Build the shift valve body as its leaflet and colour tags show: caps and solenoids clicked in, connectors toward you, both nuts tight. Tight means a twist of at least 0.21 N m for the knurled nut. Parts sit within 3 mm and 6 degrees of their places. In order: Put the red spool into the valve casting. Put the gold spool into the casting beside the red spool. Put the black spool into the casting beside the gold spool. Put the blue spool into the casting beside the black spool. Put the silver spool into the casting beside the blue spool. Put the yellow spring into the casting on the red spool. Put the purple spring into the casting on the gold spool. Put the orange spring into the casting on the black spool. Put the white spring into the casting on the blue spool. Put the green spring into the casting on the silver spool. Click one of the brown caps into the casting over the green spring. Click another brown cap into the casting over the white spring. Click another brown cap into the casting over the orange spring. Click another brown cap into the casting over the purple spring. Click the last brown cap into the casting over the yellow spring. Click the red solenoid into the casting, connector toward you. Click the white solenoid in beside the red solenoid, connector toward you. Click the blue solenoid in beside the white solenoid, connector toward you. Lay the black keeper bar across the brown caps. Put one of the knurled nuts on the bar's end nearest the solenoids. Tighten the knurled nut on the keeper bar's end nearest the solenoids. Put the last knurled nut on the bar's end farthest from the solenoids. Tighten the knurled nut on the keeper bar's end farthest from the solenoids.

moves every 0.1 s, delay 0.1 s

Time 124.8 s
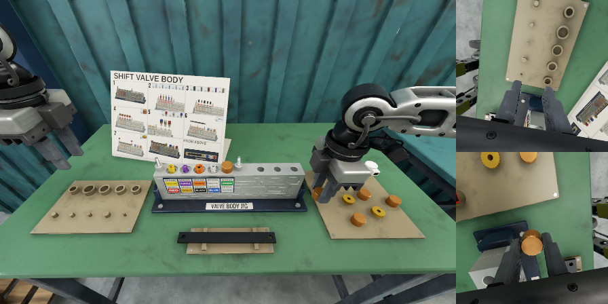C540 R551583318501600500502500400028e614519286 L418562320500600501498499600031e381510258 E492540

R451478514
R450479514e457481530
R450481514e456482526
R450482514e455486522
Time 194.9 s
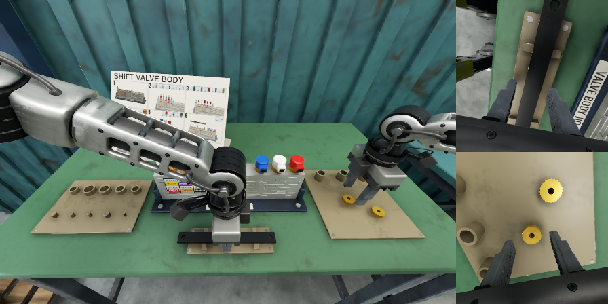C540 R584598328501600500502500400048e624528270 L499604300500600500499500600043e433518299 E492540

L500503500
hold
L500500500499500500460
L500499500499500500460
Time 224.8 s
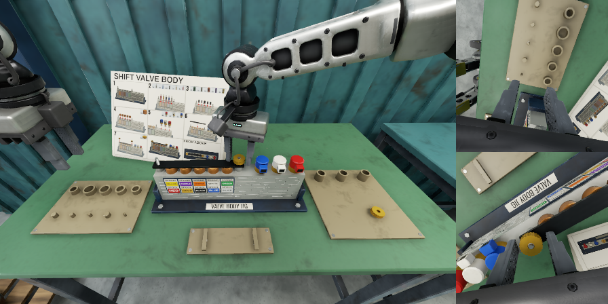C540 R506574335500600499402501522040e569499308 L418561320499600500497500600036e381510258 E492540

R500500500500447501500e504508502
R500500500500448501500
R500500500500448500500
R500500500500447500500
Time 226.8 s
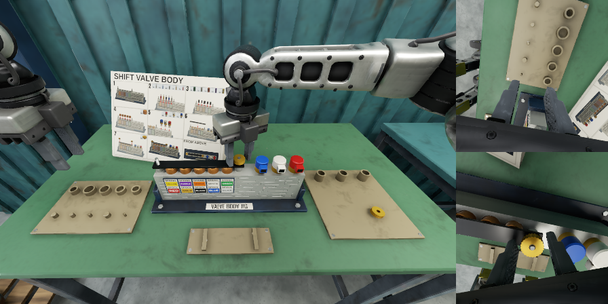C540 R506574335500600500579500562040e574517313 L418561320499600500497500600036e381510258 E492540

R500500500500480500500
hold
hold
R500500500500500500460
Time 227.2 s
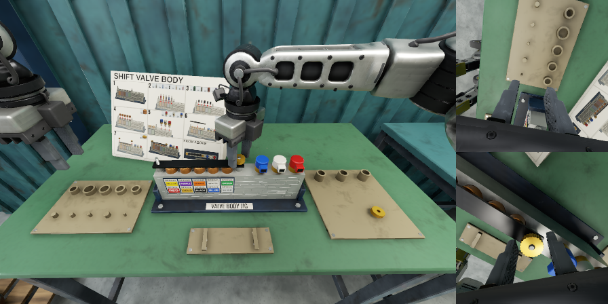C540 R506574335500600500566500575040e574516313 L418561320499600500497500600036e381510258 E492540

hold
hold
hold
R500500501500512500500
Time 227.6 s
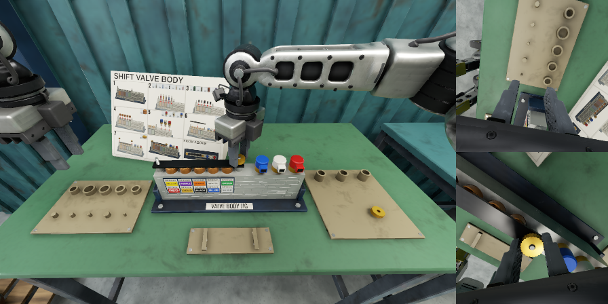C540 R506574335500600500566500575028e574516313 L418561320499600500497500600036e381510258 E492540

R500500501500533500500
R500500500500547500500
R500500500500552500500
R500500500500553500500e498493499
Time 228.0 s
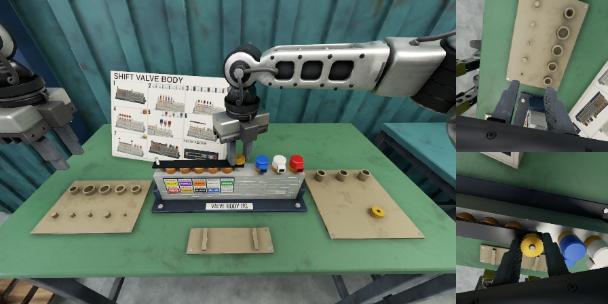C540 R506574335500600500597500523028e574515313 L418561320499600500497500600036e381510258 E492540

R500500500500553500500
R499500500500552499500
R499500500500552499500
R499500500500553500500e499492498
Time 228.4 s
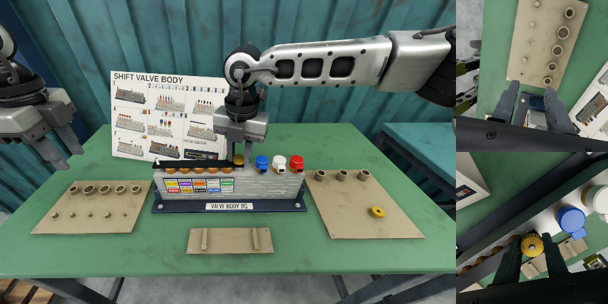C540 R506574335500600500585500448028e574512312 L418561320499600500497500600036e381510258 E492540

R499500500500553500500
R499500500500552500500
R499500501500552500500
R498500501500553500500e497491498
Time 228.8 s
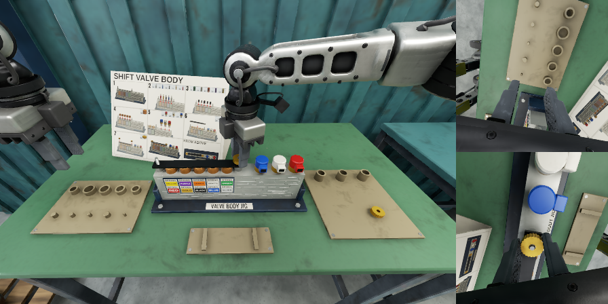C540 R506574335500600500533500406028e574510312 L418561320499600500497500600036e381510259 E492540

R498500501500553500500
R498500501500553500500
R498500501500553500500
R498500502500553500500e496490497
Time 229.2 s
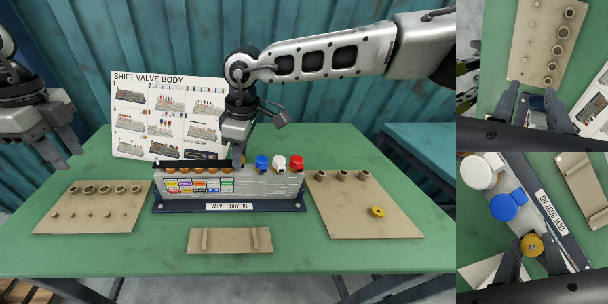C540 R506574335500600499456500410028e573507311 L418561320499600500497500600036e381510259 E492540

R498500502501552500500
R499500502501552500500
R499500502501553500500
R499500502501553500500
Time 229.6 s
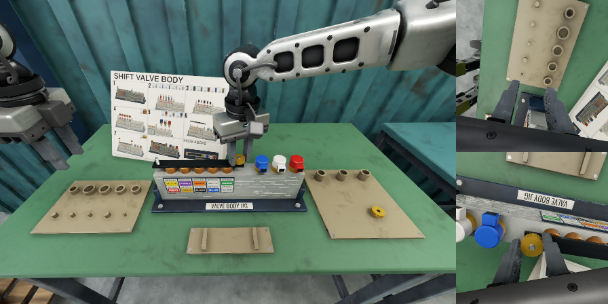C540 R506574335500600499406500467028e571503310 L418561320499600500497500600036e381510259 E492540

R499500502501553499500e494488496
R499500502500553499500
R499500502500553499500
R500500502501552499500
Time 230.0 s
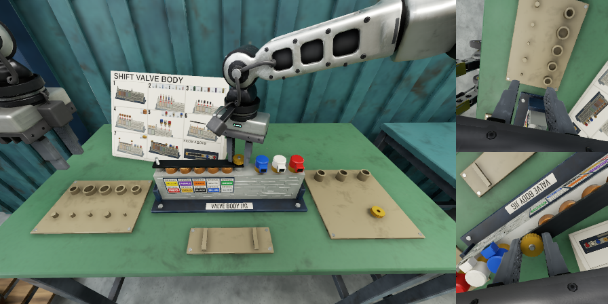C540 R506574335500600499415500552028e569498308 L418561320499600500497500600036e381510259 E492540

R500500502501552499500e492486494
R500500502500541500500
R500500502500520500500
hold
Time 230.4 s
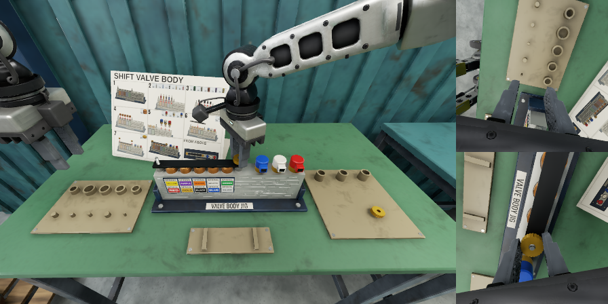C540 R506574335500600499455500589028e567494306 L418561320499600500497500600036e381510259 E492540

hold
R500499502500500500515
R500499502500500500511
R500500501
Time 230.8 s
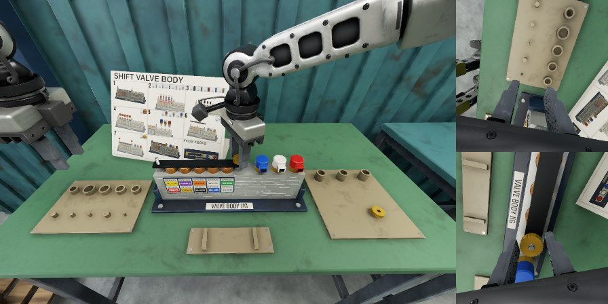C540 R506574335500600500457500590044e567494306 L418561320499600500497500600036e381510258 E492540

hold
R500500499500496499500
R500500500500478500500
R500500500500459500500
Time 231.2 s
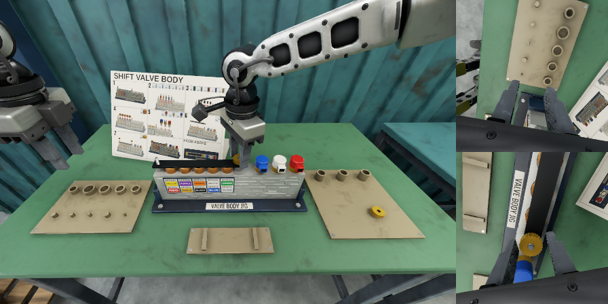C540 R506574335500600500451501587039e567494306 L418561320499600500497500600036e381510258 E492540

R501500500500449500500
R500500500500448500500
R500501500500448500500e505509504
R500500500500447500500
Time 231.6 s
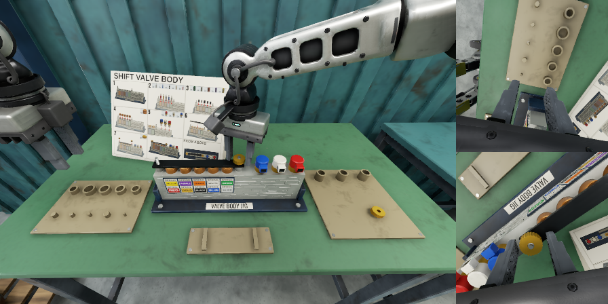C540 R506574335501600500402501522039e570500308 L418561320499600500497500600036e381510258 E492540

R500500500500447501500
R500500500500448500500
R500500500500448500500
R500500500500447500500e503507502
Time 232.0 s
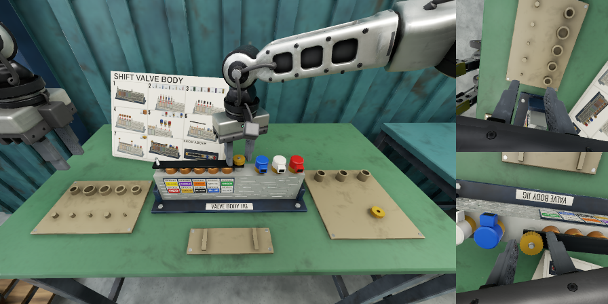C540 R506574335500600500416500446039e572504310 L418561320499600500497500600036e381510258 E492540

R500500500500447500500
R500500500500448500500
R500500500499448500500
R500501500500447500500e503506501
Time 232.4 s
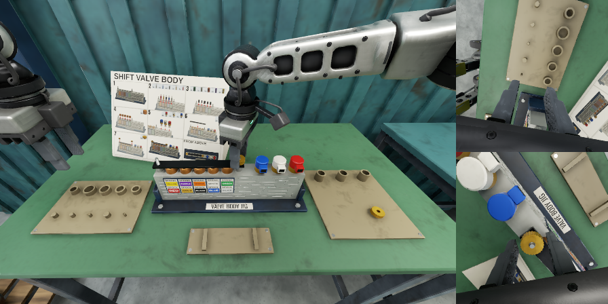C540 R506574335501600500478500402039e573508311 L418561320499600500497500600036e381510258 E492540

R500500500500447501500
R500500500500448500500
R500500500500448500500
R500500500500447500500
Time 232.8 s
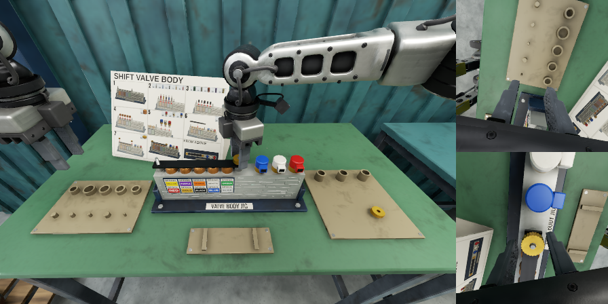C540 R506574335500600500554500416039e574511312 L418561320499600500497500600036e381510258 E492540

R500500500500447500500e501505501
R500500500500448500500
R500500500499448500500
R500500500499447500500
